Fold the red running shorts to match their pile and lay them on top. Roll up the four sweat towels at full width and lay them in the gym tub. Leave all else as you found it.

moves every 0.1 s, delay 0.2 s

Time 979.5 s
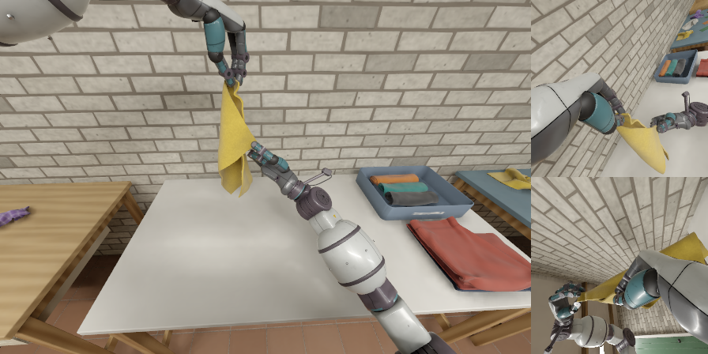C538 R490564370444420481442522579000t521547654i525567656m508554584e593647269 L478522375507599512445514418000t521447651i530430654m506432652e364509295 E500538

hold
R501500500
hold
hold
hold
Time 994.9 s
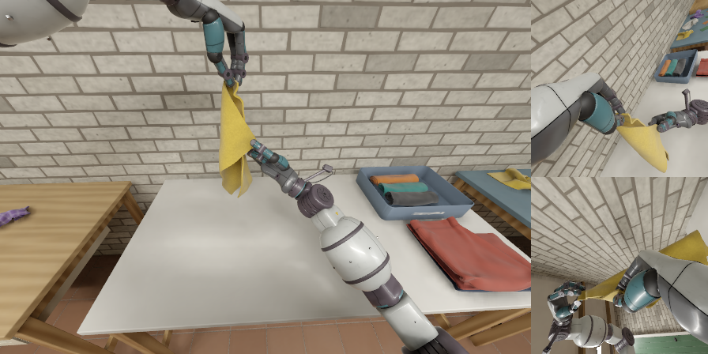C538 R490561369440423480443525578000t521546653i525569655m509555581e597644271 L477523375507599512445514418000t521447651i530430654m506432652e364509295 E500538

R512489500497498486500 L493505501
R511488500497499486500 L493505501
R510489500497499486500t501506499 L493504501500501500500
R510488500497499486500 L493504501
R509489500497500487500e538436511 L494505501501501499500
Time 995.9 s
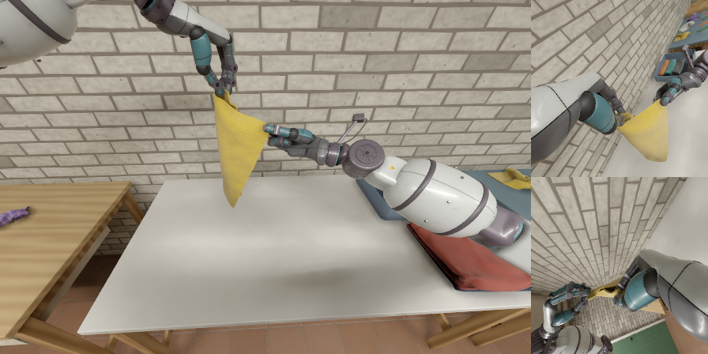C538 R500551370411457485460556572000t521547653i525570655m509555581e644587287 L470528376510599513443516420000t521447651i530430654m506432652e358515291 E500538

R505487500499502487500 L498507500501501500500
R505488500499502487500 L498508500501501499500
R505489500499502487500 L499509500
R504487501499502487500e504463502 L500507500501501499500
R504487501498503487500 L500508500e497502497
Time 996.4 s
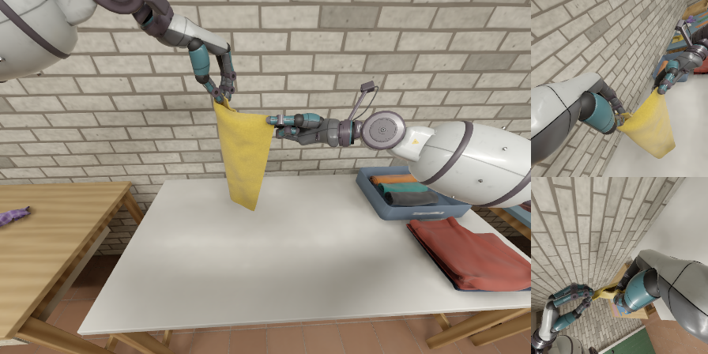C538 R503546370403478488476566572000t520547653i525570655m509555581e652561288 L469533377511598515441518422000t521447651i530430654m506432652e356518290 E500538

R504487501498503487500 L500508500501502499500e497503497
R503487500499502487500 L501507499e497503497
R503488501499502488500 L500509499
R503487501499503488500 L500508500501501499500
R503489501498503488500 L500509501
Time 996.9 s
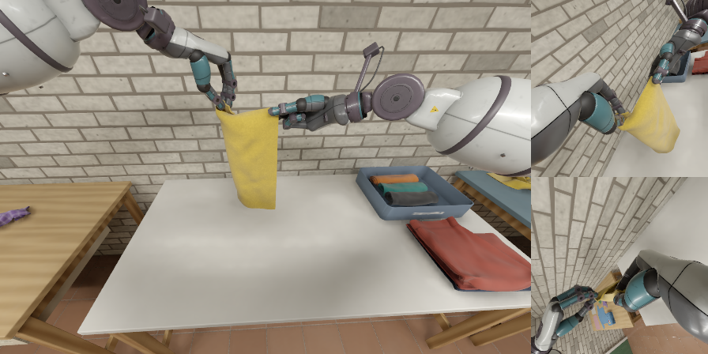C538 R505540371400500493495570571000t520547653i525570655m509555581e652545289 L470537376513598516439520423000t521447651i530430654m506432652e354521289 E500538

R502488500499502488500 L500508500501501499500
R501488500499501487500 L500508499501501499500
R501489500499501487500 L501508499501501499500
R502489500500501488500 L501508500501501499500
R502489501500501488500 L501508500501502499500
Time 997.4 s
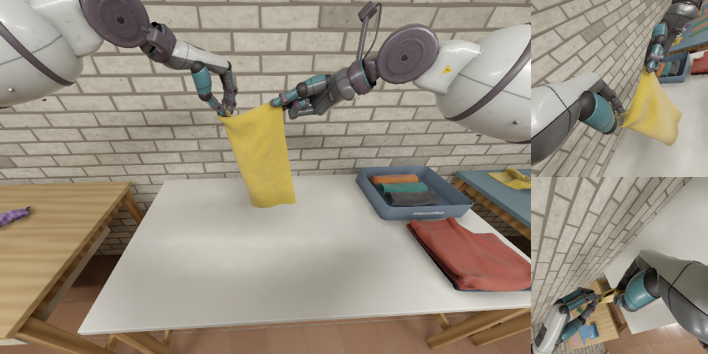C538 R506535371403522497514571569000t520547653i525570655m509555581e649535293 L470541377515597517438523425000t521447650i530430654m506432652e353524288 E500538

R502490501500501488500 L501508500501502499500
R501490500500500488500 L501508500502501499500
R502491500501499488500 L501509500502501499500
R502490500503498488500 L502508500501501499500
R502491500504498488500 L502506500501501499500
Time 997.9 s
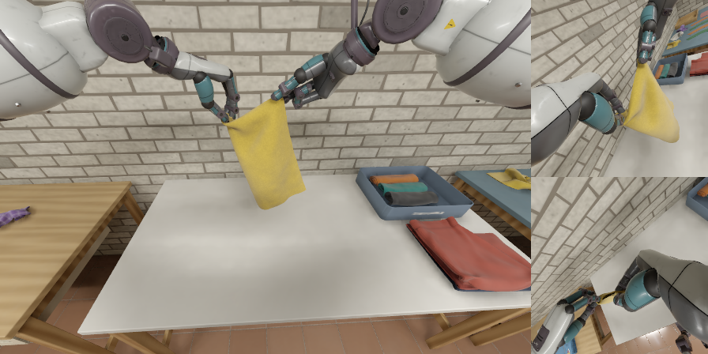C538 R507531371410543498530566569000t520547653i525570655m509555581e644525297 L471545377517597519437526427000t522446650i530430654m506432652e352526287 E500538

R501491500504498488500e490480505 L504506500502501499500
R501491500505497488500 L505506500502501498500
R501491500506496488500 L505506500501501498500
R501492500506495488500 L506505500501501499500
R501491500506494488500 L507505500502501499500
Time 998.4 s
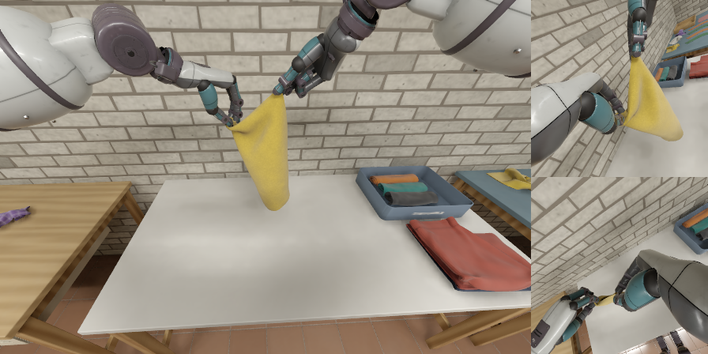C538 R508527371422563499540550577000t521548653i525569655m509555581e638514301 L474549377521595522436530429000t522446650i530430654m506432652e351529287 E500538

R501492500506493488500 L506505500502501499500
R500492500507493488500 L506505500501501499500
R500492500507493488500 L506504500501501499500e502498502
R500493499506492488500 L506504500502501499500
R501493500506492490500 L506504500
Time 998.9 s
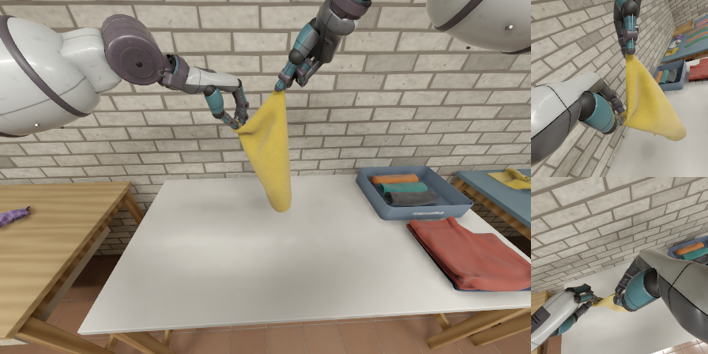C538 R509524371437577499539533586000t521547653i525569655m509555581e634509303 L478550377523595523436533431000t522446650i530430654m506432652e352531288 E500538

R501495500504495494500 L504503500
hold
R500501500500499499500
Rt500501501i500501501m500499512
R499500500500500500500t500502501i500499501
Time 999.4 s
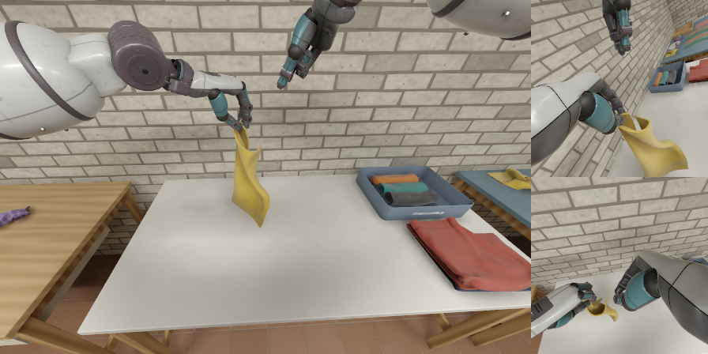C538 R509522371447585499534522591000t522549653i525566654m509555581e631505304 L480551377523594525435534432000t521446650i530430654m506432652e353530289 E500538

Rt500501500
Rt500504499i500496499m500500501
Rt501506498i501494498m500499496
Rt500505499i500496499
Rm500500496
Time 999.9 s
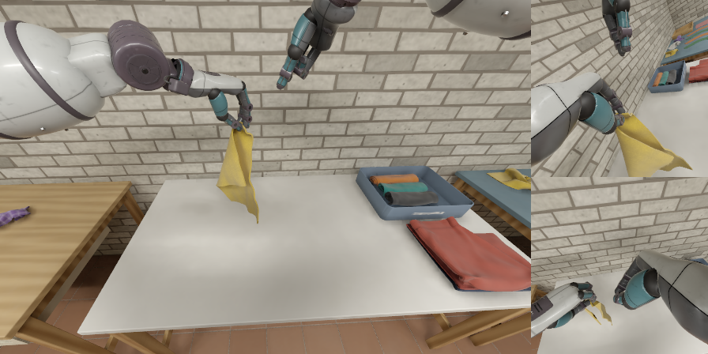C538 R509522371447585499534522591000t521549653i525566655m509554592e631505304 L480551377523594525435534432000t521446650i530430654m506432652e353530289 E500538

Rm500500497
Ri501496499m500501497
hold
Rm500501500
Ri500497499m500500501
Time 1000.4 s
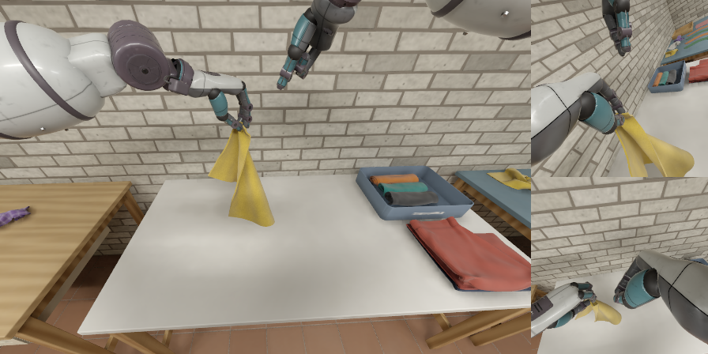C538 R509522371447585499534522591000t521550654i525566655m509554586e631505304 L480551377523594525435534432000t521446650i530430654m506432652e353530289 E500538

Rt500504499
Rm500500501
Ri501497499
Rt501503498
hold
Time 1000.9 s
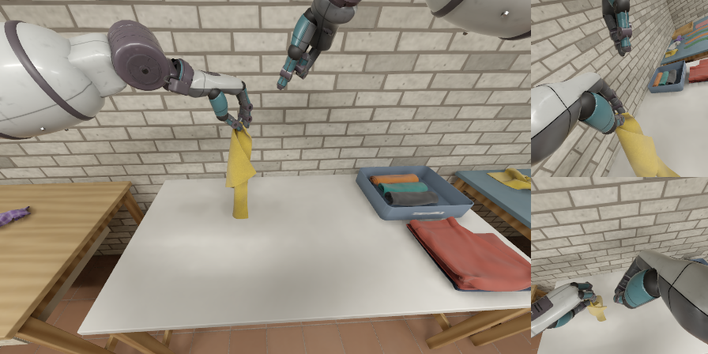C538 R509522371447585499534522591000t521550654i525567655m509554587e631505304 L480551377523594525435534432000t521446650i530430654m506432652e353530289 E500538

Rt501504498
Rt500504499m500500499
hold
hold
Rm500500499
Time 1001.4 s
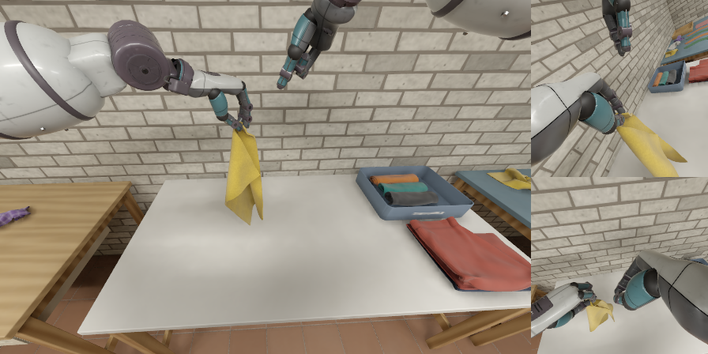C538 R509522371447585499534522591000t521550653i525566655m509555587e631505304 L480551377523594525435534432000t521446650i530430654m506432652e353530289 E500538

hold
hold
hold
hold
hold
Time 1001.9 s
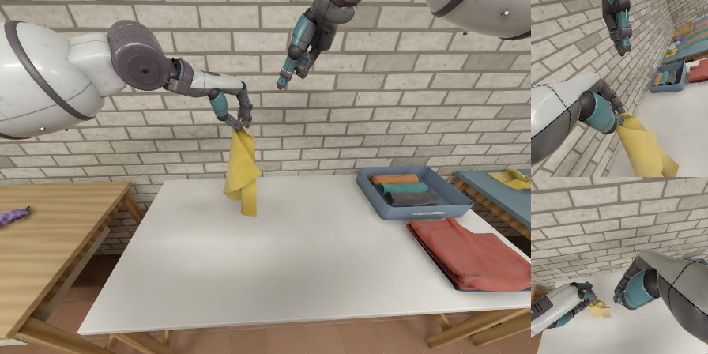C538 R509522371447585499534522591000t521550653i525566655m509555586e631505304 L480551377523594525435534432000t521446650i530430654m506432652e353530289 E500538

hold
hold
hold
Rt500503498
hold
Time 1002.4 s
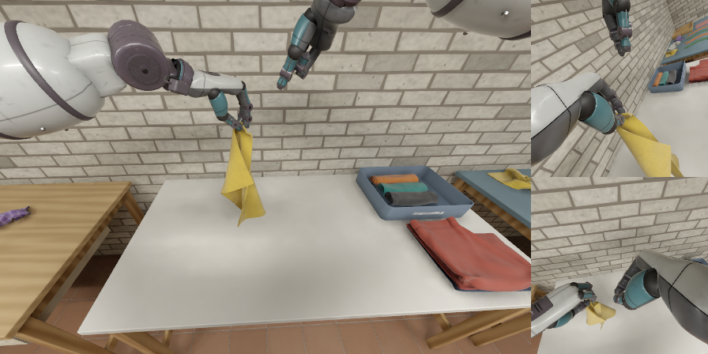C538 R509522371447585499534522591000t521550653i525566655m509555586e631505304 L480551377523594525435534432000t521446650i530430654m506432652e353530289 E500538

hold
Rt500503499
hold
hold
hold
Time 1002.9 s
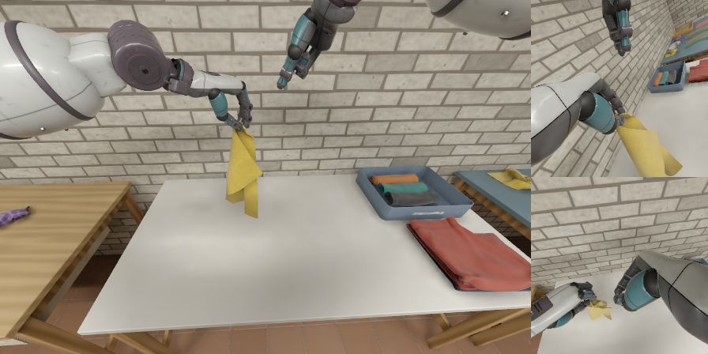C538 R509522371447585499534522591000t521549652i525566655m509555586e631505304 L480551377523594525435534432000t521446650i530430654m506432652e353530289 E500538

hold
hold
hold
hold
hold
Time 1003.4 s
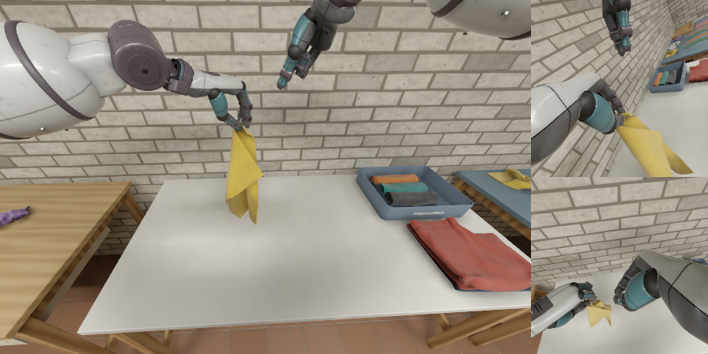C538 R509522371447585499534522591000t521549653i525566655m509555586e631505304 L480551377523594525435534432000t521446650i530430654m506432652e353530289 E500538

hold
hold
hold
hold
Rt500504499
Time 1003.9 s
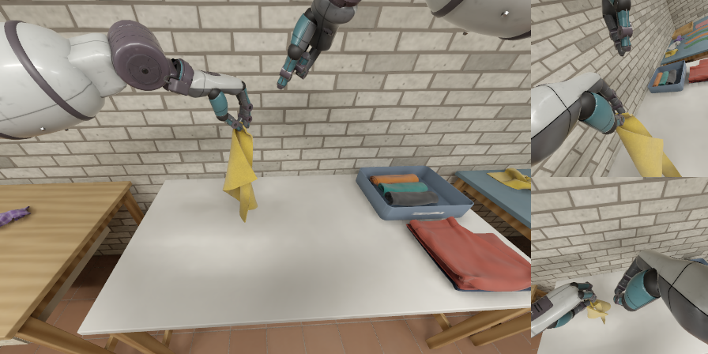C538 R509522371447585499534522591000t521549653i525566655m509555586e631505304 L480551377523594525435534432000t521446650i530430654m506432652e353530289 E500538

hold
hold
hold
hold
hold
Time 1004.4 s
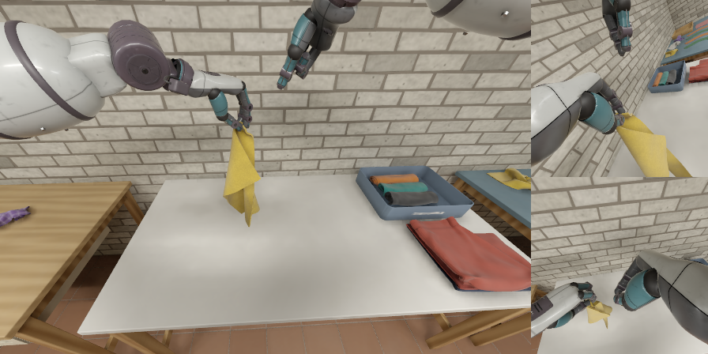C538 R509522371447585499534522591000t521549653i525566655m509555586e631505304 L480551377523594525435534432000t521446650i530430654m506432652e353530289 E500538

hold
hold
hold
hold
hold
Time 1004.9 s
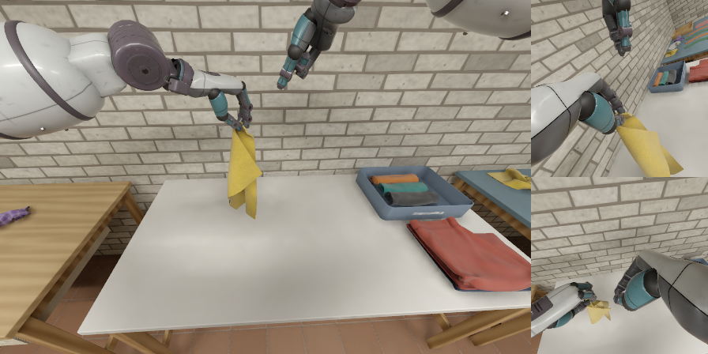C538 R509522371447585499534522591000t521549653i525566655m509555586e631505304 L480551377523594525435534432000t521446650i530430654m506432652e353530289 E500538

hold
hold
Ri500498499
Rt500503499
hold
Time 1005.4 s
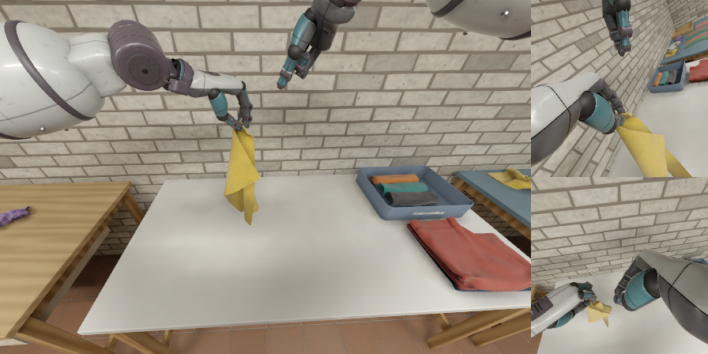C538 R509522371447585499534522591000t521549653i525566655m509555586e631505304 L480551377523594525435534432000t521446650i530430654m506432652e353530289 E500538

Ri501498500
hold
hold
hold
hold
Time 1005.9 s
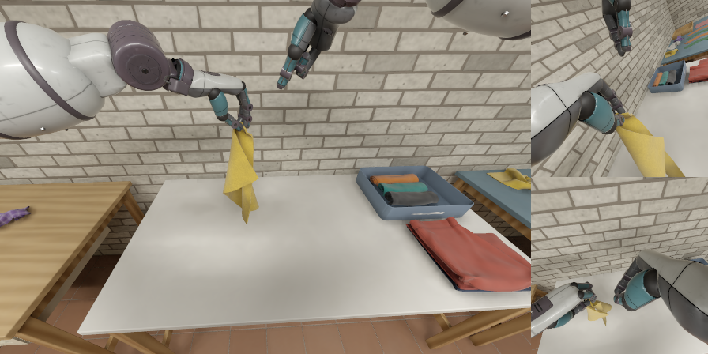C538 R509522371447585499534522591000t521550653i526566656m509555586e631505304 L480551377523594525435534432000t521446650i530430654m506432652e353530289 E500538

hold
hold
hold
hold
hold
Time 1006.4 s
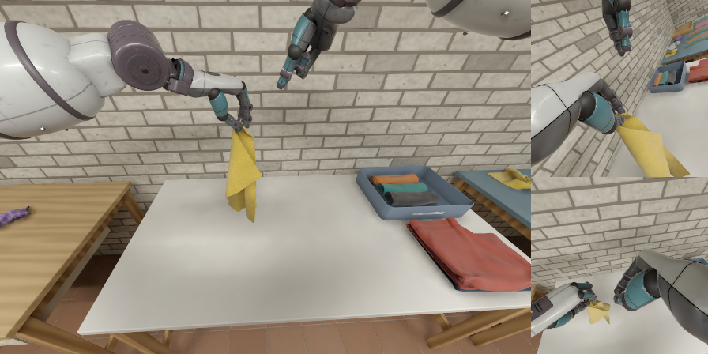C538 R509522371447585499534522591000t521550653i526566656m509555586e631505304 L480551377523594525435534432000t521446650i530430654m506432652e353530289 E500538

R505502501497504505500 L500499500
R510505502494508510500t501500500i499501500m500500503 L499498500
R513507502493509513500t500494500i499507500m500500506 L500496500499499501500
R513506501493508513500t500496500i499504500m500500507 L500495500
R512506501494507512500t500494500i499506500 L500494500
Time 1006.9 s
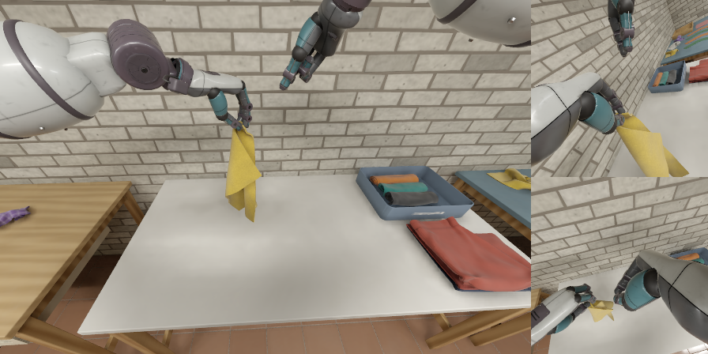C538 R511524372439579498538531587000t521549653i525567656m509554587e634507303 L479551377523594525435534432000t521446650i530430654m506432652e353530289 E500538

R510508502494506512500t500497501i499503500 L498494500499499501500
R508509502494506512500t500495501i499505500 L497492499
R507510502493505512500t500498501i499502500 L498491499499499501500
R507509502494504513500t500496500i499504500 L499490500499499501500
R507509502495503513500t501500500i500501500e514516488 L499489500498499502500
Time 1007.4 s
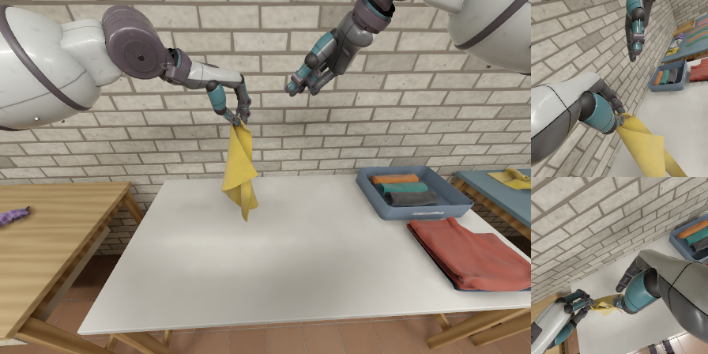C538 R516527373423563498539550577003t521542653i524575655m509554593e641516298 L478547376522595523436532430000t521446650i530430654m506432652e353528289 E500538

R506511502496503513500t501497500i500503500e514516487 L498488500498499502500
R504511501497502512500t501500500i500500499 L498488500498498502500
R503511501498501512500t500496500i500503500 L498488500
R502511501499500513500t500495500i499505500 L498489500499498502500
R501512502500499513500 L499488500498498502500
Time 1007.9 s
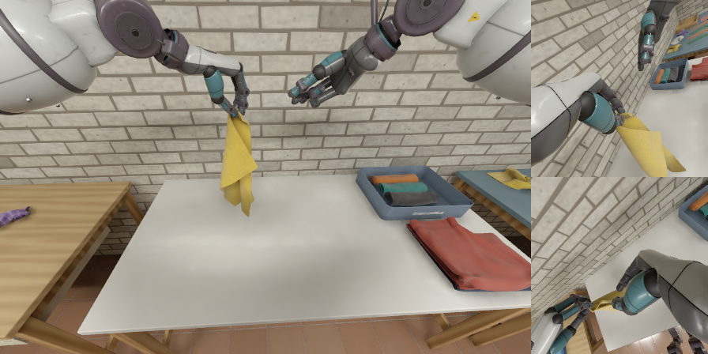C538 R518532374410544498530564571006t522539654i524577655m509554593e648526293 L477541376518596521437528427000t521446650i530430654m506432652e354525290 E500538

R501513502500499513500 L500487500
R500515502501499513500 L500487500498499501500
R499516502501498513500 L499488500498498502500
R497516501502497513500 L500488500499498502500e505488502
R497517502502497513500 L500488500499498502500e504488501
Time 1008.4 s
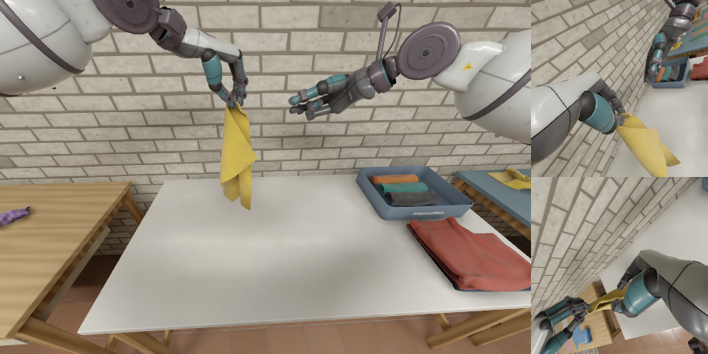C538 R518538375402522496513569571014t521534654i523582655m509554593e653537287 L477535376516597518438524425000t521446650i530430654m506432652e356521292 E500538

R497518502502497513500 L500488499498498502500e505491503
R497518502502497513500 L500487499498498501500e505490502
R496518502502497513500 L501488500498498501500
R495516502502496513500 L501487500499498502500
R494518502502496513500 L501489500499498501500
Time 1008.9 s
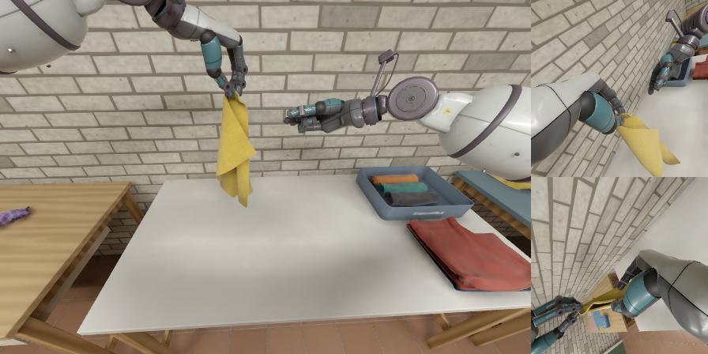C538 R516546375400498491492568573014t521534654i523582655m509554593e656549284 L477528376512598516441520422000t521446650i530430654m506432652e359515293 E500538

R494517503502497513500 L501489500499498501500
R494516503502497513500 L500490500498498501500
R494515502502497514500 L500490500
R492516501502498514500 L501491500499499501500
R491515502502498514500 L501492500499499501500
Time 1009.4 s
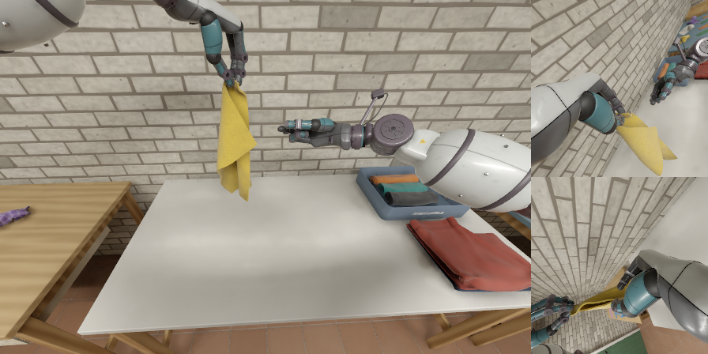C538 R513554377405474483470560574014t521534654i523582655m509554593e652570284 L477522375510599513443517419000t521446650i530430654m506432652e362511294 E500538

R490514502503498514500e480551501 L501494500499499501500
R489514502503498514500e475554500 L501495500499499501500
R487514502503498514500e470557498 L501496500
R486513501504499515500e465559497 L500495500500499501500
R486514501504499515500e461559495 L499497500
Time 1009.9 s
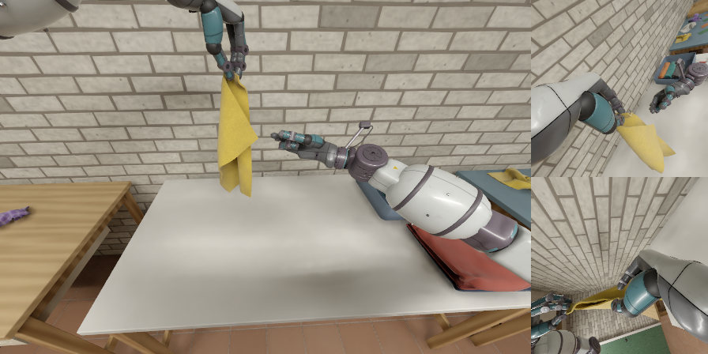C538 R509560377414454479456549575014t521534654i523582655m509554593e644591284 L478518375508599512444515418000t521446650i530430654m506432652e364509295 E500538

R486512501503499514500
R491506501501500509500
R496504500500500504500
L501499499
hold
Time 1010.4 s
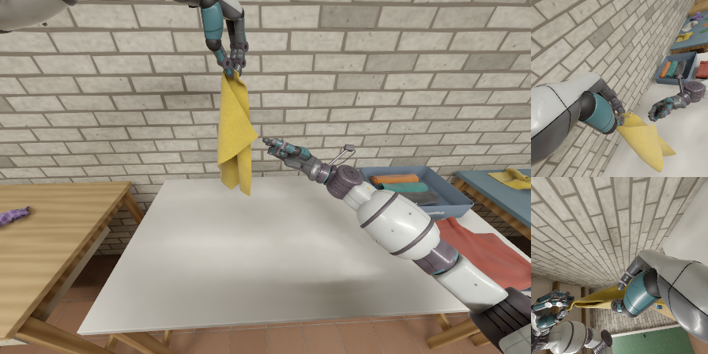C538 R503565378425439476447535577014t521534654i523582655m509554593e627617282 L477517375508599512445514418000t521446650i530430654m506432652e365507295 E500538

hold
R500500500
hold
hold
L500500500
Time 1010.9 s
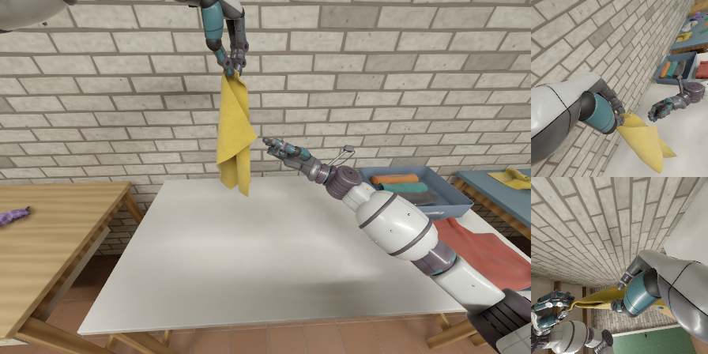C538 R503565378425438475446535577014t521534654i523582655m509554593e626618282 L478517375508599512445514418000t521446650i530430654m506432652e365507296 E500538

hold
hold
hold
hold
hold
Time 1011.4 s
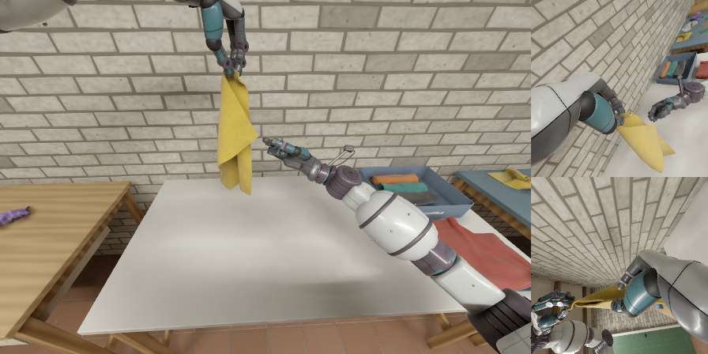C538 R503565378425438475446535577014t521534654i523582655m509554593e626618282 L478517375508599512445514418000t521446650i530430654m506432652e365507296 E500538

hold
hold
hold
hold
hold
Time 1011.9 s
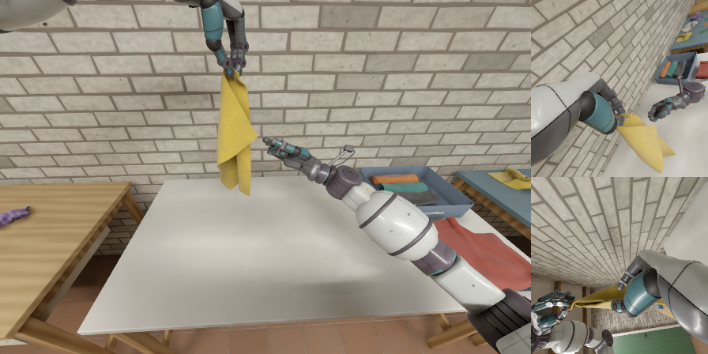C538 R503565378425438475446535577014t521534654i523582655m509554593e626618282 L478517375508599512445514418000t521446650i530430654m506432652e365507296 E500538

hold
hold
hold
hold
hold
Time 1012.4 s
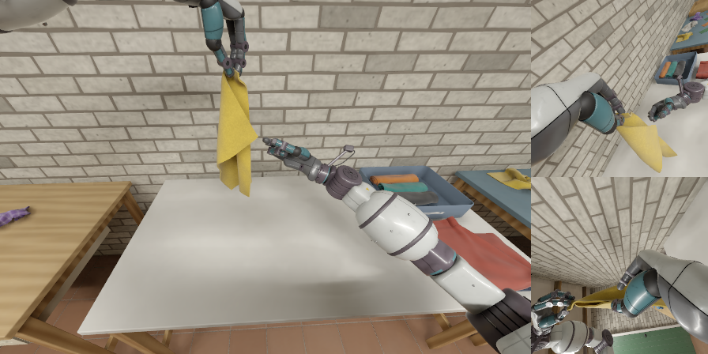C538 R503565378425438475446535577014t521534654i523582655m509554593e626618282 L478517375508599512445514418000t521446650i530430654m506432652e365507296 E500538

hold
hold
hold
hold
hold
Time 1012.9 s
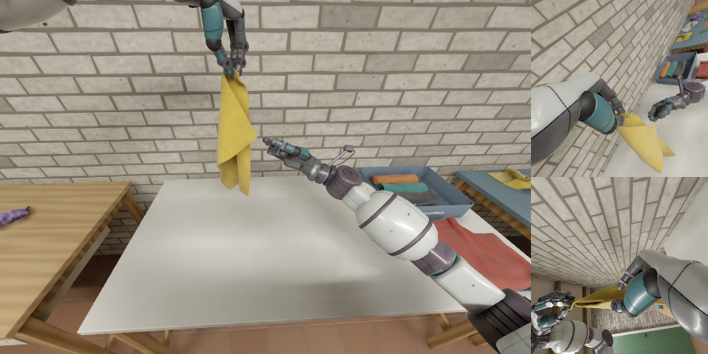C538 R503565378425438475446535577014t521534654i523582655m509554593e626618282 L478517375508599512445514418000t521446650i530430654m506432652e365507296 E500538

hold
hold
hold
hold
hold
hold
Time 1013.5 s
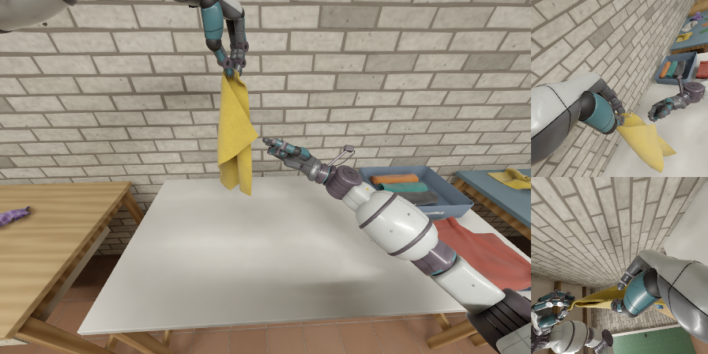C538 R503565378425438475446535577014t521534654i523582655m509554593e626618282 L478517375508599512445514418000t521446650i530430654m506432652e365507296 E500538

hold
hold
hold
hold
hold
hold
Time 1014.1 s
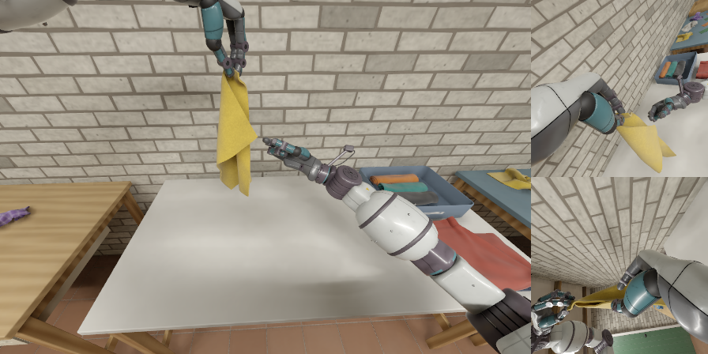C538 R503565378425438475446535577014t521534654i523582655m509554593e626618282 L478517375508599512445514418000t521446650i530430654m506432652e365507296 E500538

hold
hold
hold
hold
hold
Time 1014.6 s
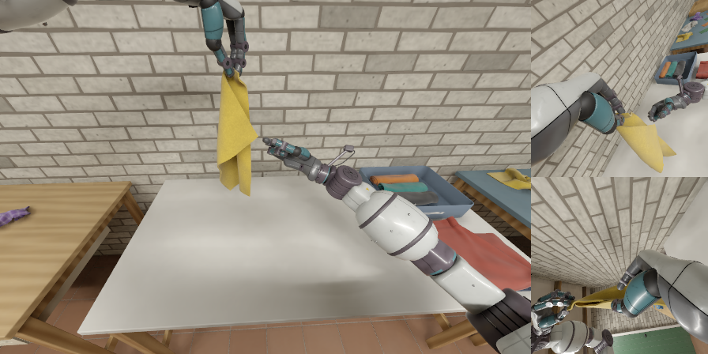C538 R503565378425438475446535577014t521534654i523582655m509554593e626618282 L478517375508599512445514418000t521446650i530430654m506432652e365507296 E500538

hold
R498499499
R496499499
R494498498
R492497497
R491496497
R491496496
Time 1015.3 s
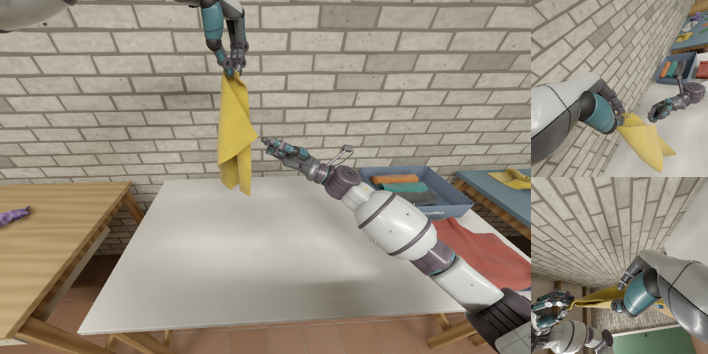C538 R502565377425438475446535577014t521534654i523582655m509554593e626618282 L478517375508599512445514418000t521446650i530430654m506432652e365507296 E500538

R492495496
R493495496
R493495496
R492495496
R492495496
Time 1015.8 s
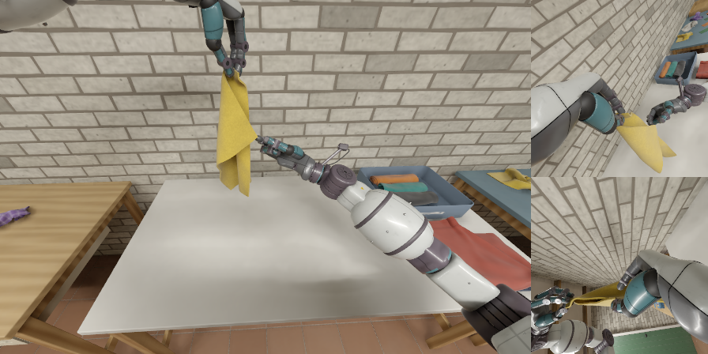C538 R497562375425438475446535577014t521534654i523582655m509554593e625617284 L478517375508599512445514418000t521446650i530430654m506432652e365507296 E500538

R493495495
R494494495
R496494495
R499494493
R502495492
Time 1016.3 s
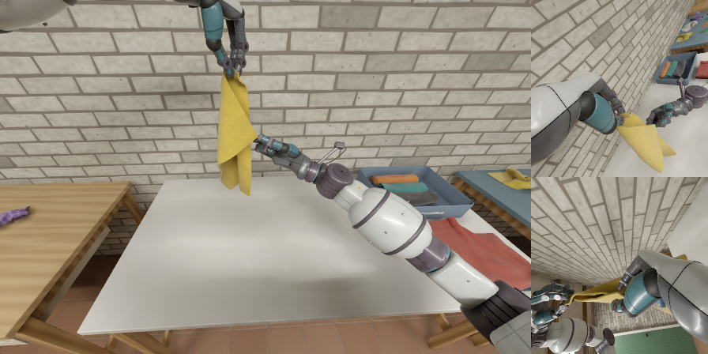C538 R493560373425438475446535577014t521534654i523582655m509554593e625616285 L478517375508599512445514418000t521446650i530430654m506432652e365507296 E500538

R503495492
R502496493
R499495494
R497496496
R496497498
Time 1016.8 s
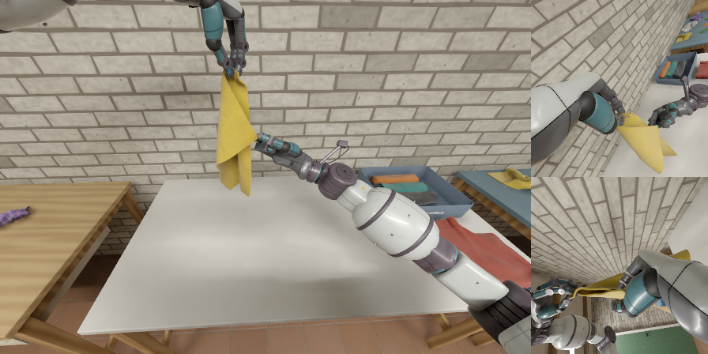C538 R494557369425438475446535577014t521534654i523582655m509554593e627614284 L478517375508599512445514418000t521446650i530430654m506432652e365507296 E500538

R497498499
hold
hold
R500500500
hold
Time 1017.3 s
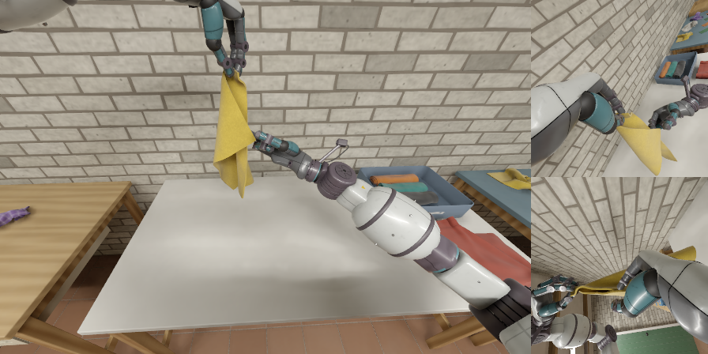C538 R493555368425438475446535577014t521534654i523582655m509554593e628613285 L478517375508599512445514418000t521446650i530430654m506432652e365507296 E500538

hold
hold
hold
hold
hold
